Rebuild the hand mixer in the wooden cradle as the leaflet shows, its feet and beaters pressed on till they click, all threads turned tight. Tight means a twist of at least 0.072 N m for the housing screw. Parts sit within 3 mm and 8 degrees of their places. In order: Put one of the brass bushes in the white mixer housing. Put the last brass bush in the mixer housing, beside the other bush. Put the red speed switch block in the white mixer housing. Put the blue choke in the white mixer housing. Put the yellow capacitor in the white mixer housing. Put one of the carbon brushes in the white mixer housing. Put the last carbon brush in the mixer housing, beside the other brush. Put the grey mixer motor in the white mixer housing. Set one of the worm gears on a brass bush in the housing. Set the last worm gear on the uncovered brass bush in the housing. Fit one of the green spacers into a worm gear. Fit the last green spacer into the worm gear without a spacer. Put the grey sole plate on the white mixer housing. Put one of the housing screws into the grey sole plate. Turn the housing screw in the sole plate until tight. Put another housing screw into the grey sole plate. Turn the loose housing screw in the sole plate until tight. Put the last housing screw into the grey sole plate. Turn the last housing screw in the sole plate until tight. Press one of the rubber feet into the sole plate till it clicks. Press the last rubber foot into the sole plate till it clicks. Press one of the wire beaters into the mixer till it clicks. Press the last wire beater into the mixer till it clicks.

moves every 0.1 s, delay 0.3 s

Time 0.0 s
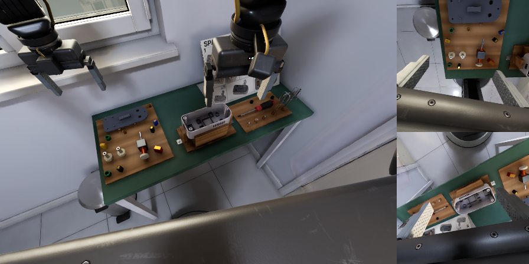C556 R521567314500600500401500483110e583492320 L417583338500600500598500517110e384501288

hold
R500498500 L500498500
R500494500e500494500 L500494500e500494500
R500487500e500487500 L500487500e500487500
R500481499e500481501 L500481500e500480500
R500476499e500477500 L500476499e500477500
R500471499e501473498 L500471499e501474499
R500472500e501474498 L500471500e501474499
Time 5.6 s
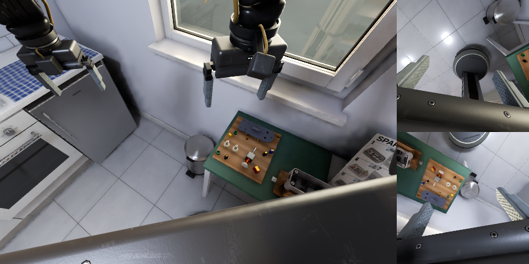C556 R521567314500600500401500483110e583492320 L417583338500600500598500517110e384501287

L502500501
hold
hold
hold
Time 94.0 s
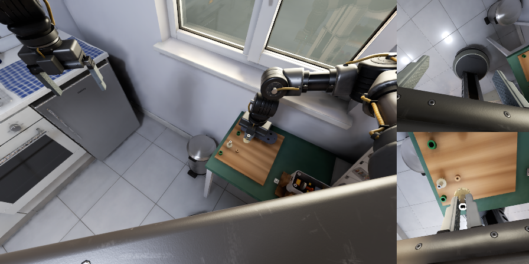C556 R561656341500600500583500444011e618563324 L417583338500600500598500517110e384501287

R559500456
R559500457500500499500
R558500457
R559500457
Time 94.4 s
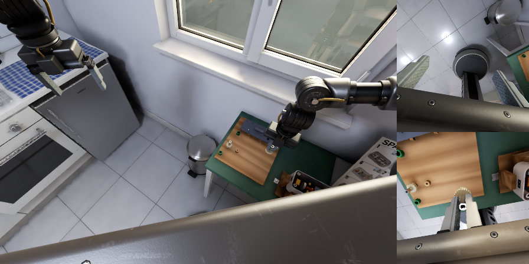C556 R583655324499600500583501444011e638561304 L417583338500600500598500517110e383501287

R560500457
R560500457
R559500457
R556501459e511481430
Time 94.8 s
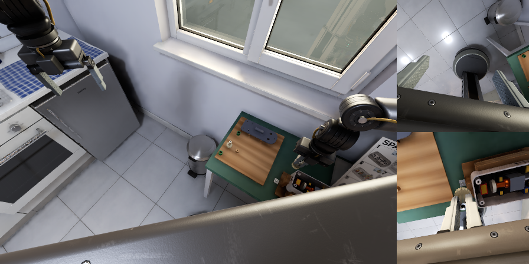C556 R606655308500600500583500444011e654556276 L417583338500600500598500517110e384501287

R550504463e505486442
R537516473
R524527483
R511531493
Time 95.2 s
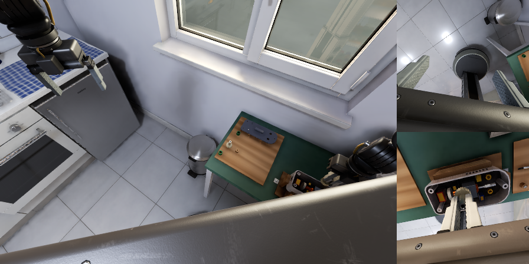C556 R629656291500600500583500444011e658548249 L417583338500600500598500517110e384501288

R504527498
R500518501
R500510500
R499504500
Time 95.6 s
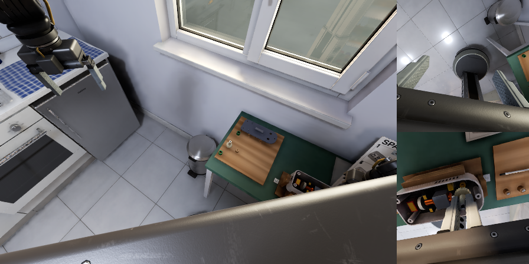C556 R638666285500600500583500444011e658549251 L417583338500600500598500517110e383501288

R499501499
hold
R500500500
hold
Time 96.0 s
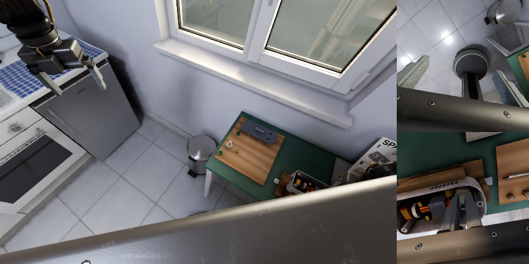C556 R638670285500600500583500444011e658550253 L417583338500600500598500517110e384501288

R500501500
R500502500
R500503500
R500504501
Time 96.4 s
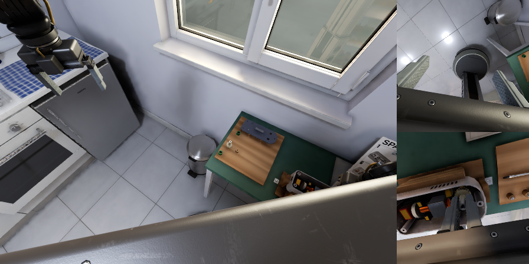C556 R638670285500600500583500444011e658550253 L417583338500600500598500517110e384501287

R500504501
R500504500
R499505499
R499505499
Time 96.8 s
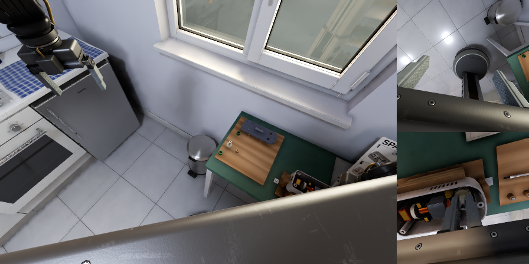C556 R638671285500600500583500444011e658551255 L417583338500600500598500517110e384501288

R500505500
R500504500
R500503500
hold
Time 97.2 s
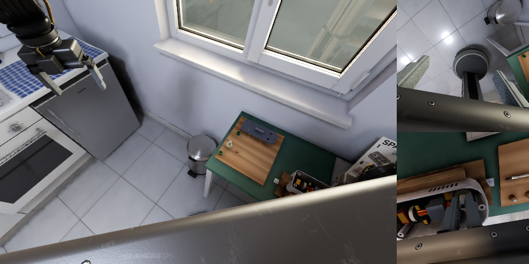C556 R638673285500600500583500444011e658552257 L417583338500600500598500517110e384501288

R500500500
hold
hold
hold
hold
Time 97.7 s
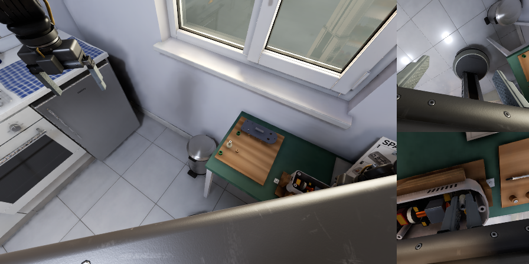C556 R638674285500600500583500444011e658552257 L417583338500600500598500517110e384501287

hold
R500500500500500500510
R500500500500500500503
R500497500
R500484500
R499472501
R493465504
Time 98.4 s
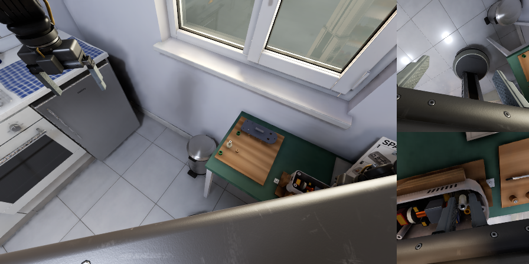C556 R638674285500600500583500444021e658552257 L417583338500600500598500517110e384501287

R484468510
R470479521
R458491531
R449499538
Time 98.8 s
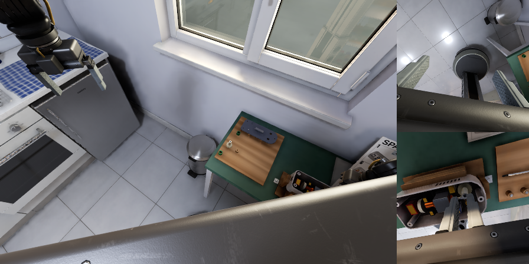C556 R635662287500600500583500444014e658548250 L417583338500600500598500517110e384501288

R445500540499500500512
R444500539
R445499538
R444500538e470516568
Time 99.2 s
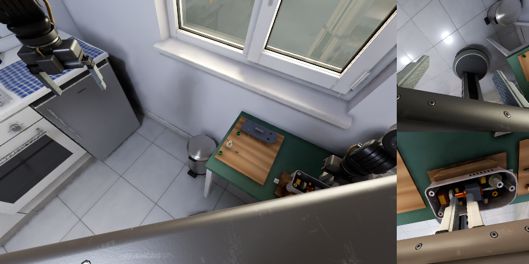C556 R617660300500600500583500444014e656554269 L417583338500600500598500517110e383501287

R444500539e463512568
R446500539
R445500540
R445500539
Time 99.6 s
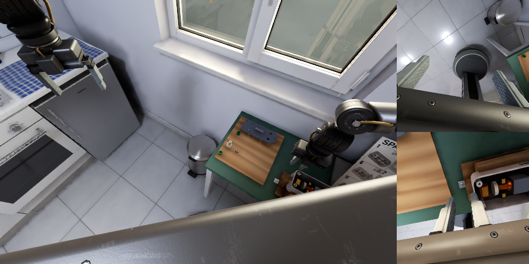C556 R595660316500600500583500444026e644561295 L417583338500600500598500517110e384501288

R444499538
R444499539
R445500538e447504539
R445502539e445503535
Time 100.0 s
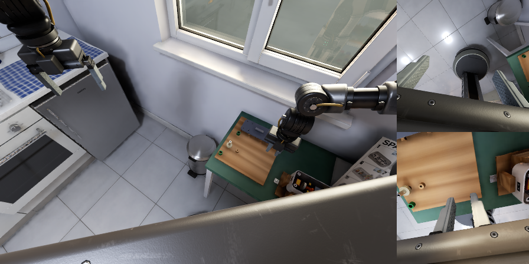C556 R574660331500600500583500444026e626565317 L417583338500600500598500517110e384501287

R448507537e446505529
R455520532e451513521
R465532525
R478541516
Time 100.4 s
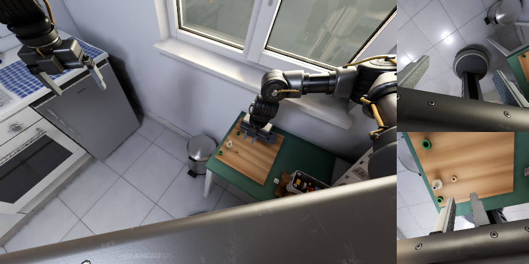C556 R552661346500600499583499444026e605567331 L417583338500600500598500517110e384501287

R490540508
R498531502
R501520500
R501509500
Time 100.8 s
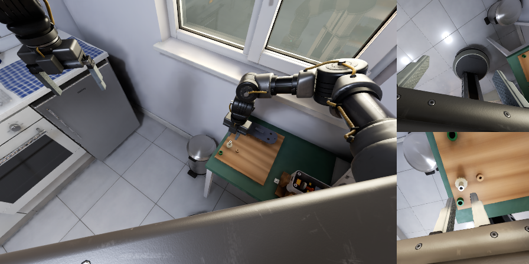C556 R542675354500600499583499444026e591575334 L417583338500600500598500517110e384501287

hold
hold
hold
R500501499
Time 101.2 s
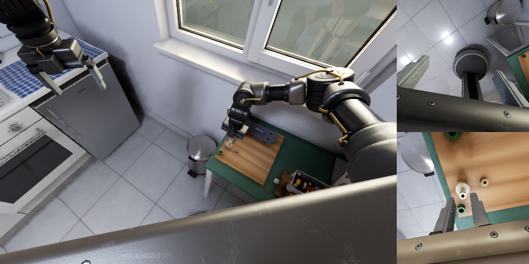C556 R542680354500600500583500444026e589579334 L417583338500600500598500517110e384501287

R500504499
R500509499
R500516500
R500520500
R500518500
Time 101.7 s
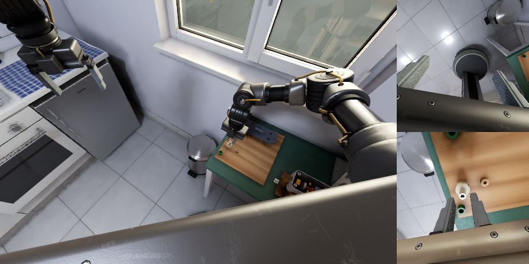C556 R542681354500600500583500444026e589580334 L417583338500600500598500517110e384501287

R500511500
R500505500
hold
hold
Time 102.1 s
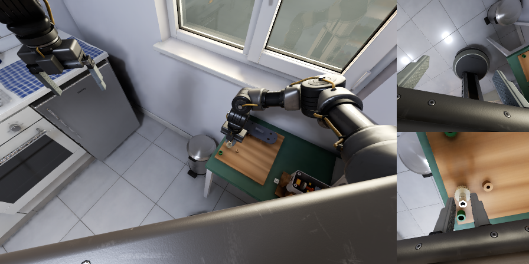C556 R542688354500600500583500444026e587584333 L417583338500600500598500517110e384501287

R500500500500499500474
hold
hold
hold
hold
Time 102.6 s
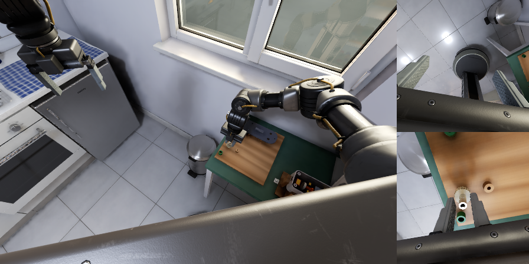C556 R542689354500600500583500444024e587584333 L417583338500600500598500517110e384501287

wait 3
R500494500
R500486500
R500471500
R500460499e511473506
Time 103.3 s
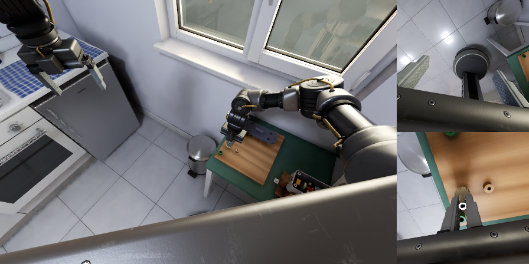C556 R542688354500600500583500444011e587584333 L417583338500600500598500517110e384501287

R500448500
R501444499500500500500
R506443494
R515448487e523459499
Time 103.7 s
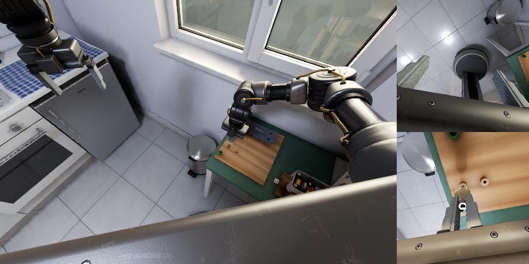C556 R542674354500600500583500444011e591574335 L417583338500600500598500517110e384501287

R530463475e533465492
R543479464e546477482
R553493455
R556498453
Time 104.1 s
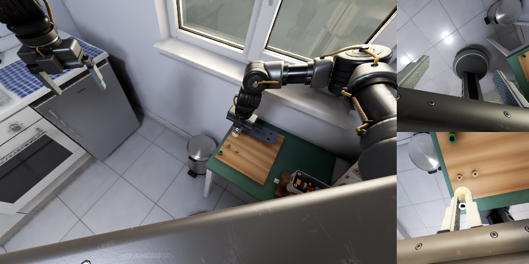C556 R547654349500600501583501444011e601560334 L417583338500600500598500517110e384501287

R557500452
R555500453
R555500452
R554500452
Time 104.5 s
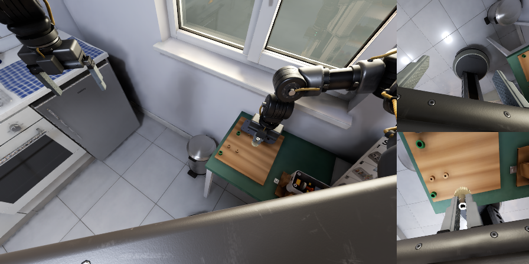C556 R568652332500600501583501444011e622559321 L417583338500600500598500517110e383501287

R555500452
R555500452
R555500453
R556500452
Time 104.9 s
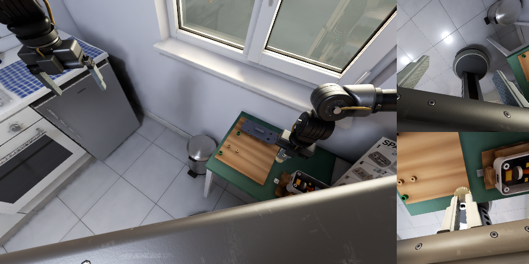C556 R590652313500600500583500444011e643558298 L417583338500600500598500517110e384501287

R555500453
R554500454
R552501455e508484417 Le500500500
R546504460e502489430
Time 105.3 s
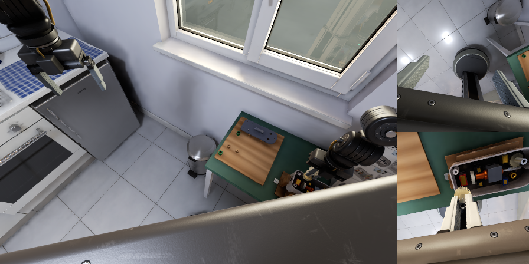C556 R611652294500600500583500444011e656553266 L417583338500600500598500517110e383501287

R534516470
R522528482
R511535492
R504534499
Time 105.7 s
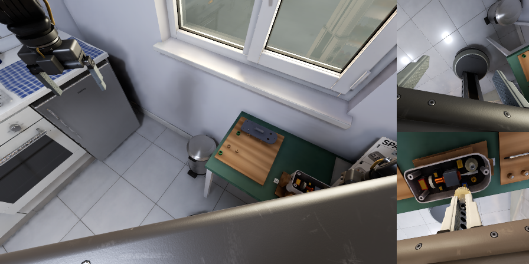C556 R629655279500600500583501444011e658548239 L417583338500600500598500517110e384501288

R500526501
R500516500e500502519
R499507499
hold
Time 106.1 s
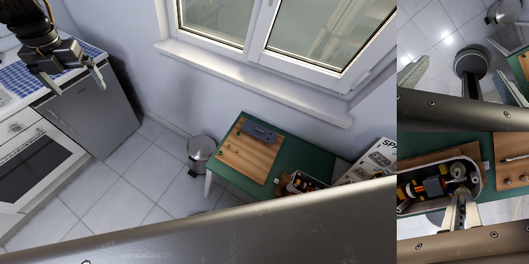C556 R632668276500600500583500444011e658551245 L417583338500600500598500517110e383501287

R499500500
hold
hold
hold
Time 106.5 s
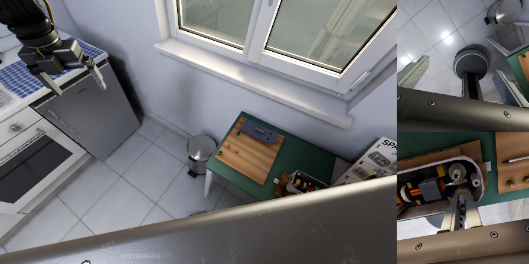C556 R632670277500600500583500444011e658551248 L417583338500600500598500517110e384501288

hold
R499500500
hold
hold
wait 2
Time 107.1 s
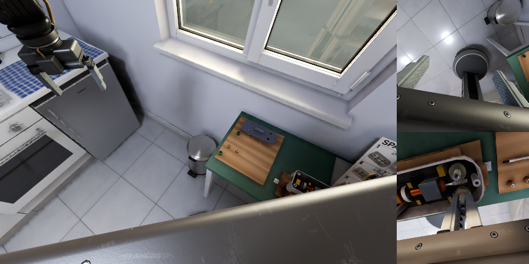C556 R632670277500600500583500444011e658551248 L417583338500600500598500517110e384501288

R499501500
R499503500
R500504500e501499509
R500504500e500498510
R500504500e500499509
R500504500e500500508
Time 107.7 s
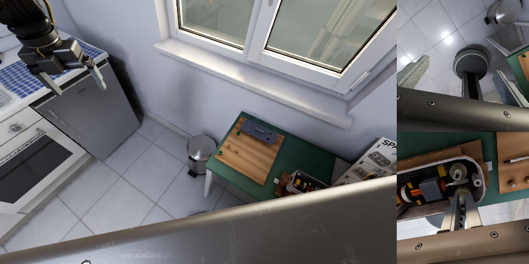C556 R632671277500600500583500444011e658551250 L417583338500600500598500517110e384501288

R500505500e499501508
R500505500e500501508
R500505500e500501508
R500504500
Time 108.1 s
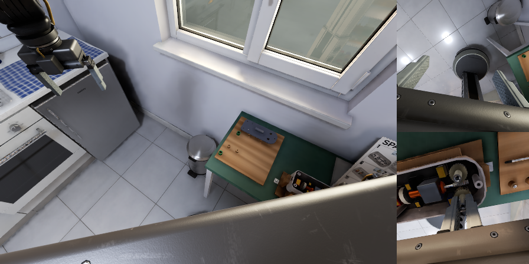C556 R632672277500600500583500444011e658550253 L417583338500600500598500517110e384501287

hold
R500500500
hold
hold
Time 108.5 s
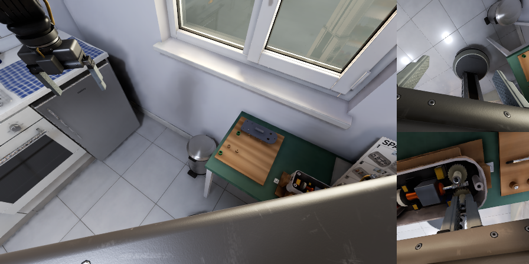C556 R632674277500600500583500444011e658551256 L417583338500600500598500517110e384501287

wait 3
R500500500500500500510
R500500500500500500503
R500499500
R500489500
R499475500
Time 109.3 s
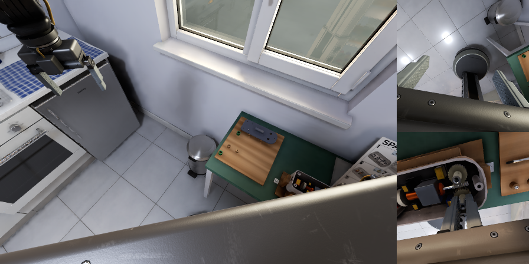C556 R632674277500600500583500444011e658551255 L417583338500600500598500517110e384501288

R495466505
R490466512
R479476527
R469488541
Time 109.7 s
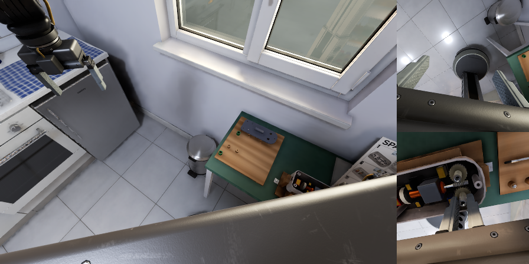C556 R631668277500600500583500444014e658547249 L417583338500600500598500517110e383501287

R461498552
R459500556499500500521
R457500558
R457499557
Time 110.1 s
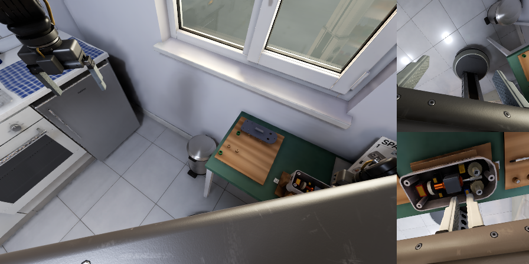C556 R623660289500600500583501444014e657551261 L417583338500600500598500517110e384501288

R456500556e472518567
R457500555e468511564
R457500556
R457500556
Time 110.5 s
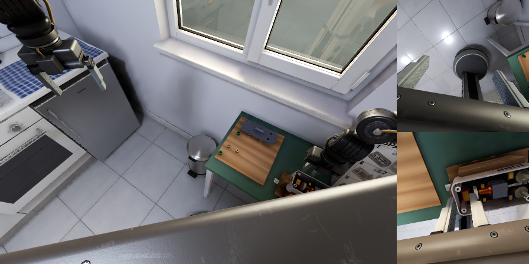C556 R606660311500600500583500444035e649560286 L417583338500600500598500517110e384501287

R457500556
R457499556
R457499555
R457499556
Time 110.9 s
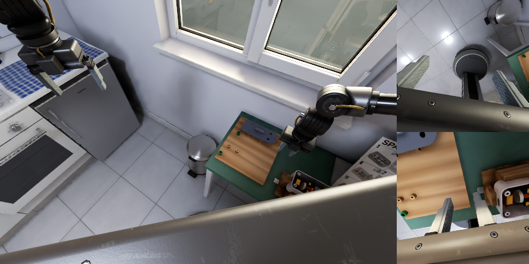C556 R589660333500600499583500444035e634564309 L417583338500600500598500517110e384501287

R458502555e447503538
R458505555e443503535
R463517549e443510529
R469531540e447518520
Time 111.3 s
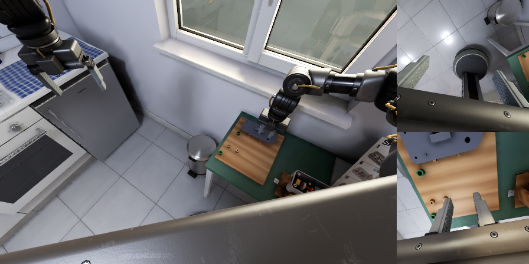C556 R573660355500600499583500444035e615566325 L417583338500600500598500517110e384501288

R481543525
R491546513
R499539504
R501527500
